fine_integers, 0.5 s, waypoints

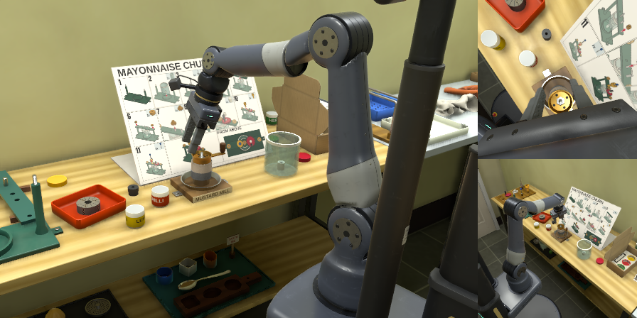R 544 39 134, 24 21 -95, 89 -44 13, 48. Camera -327 809 625, 61 -67 -42, -72 -69 5
54416,3873,13446,-25791,-16344,-4894,4786

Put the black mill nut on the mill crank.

59782,12330,8979,-21716,-23094,-1410,4786
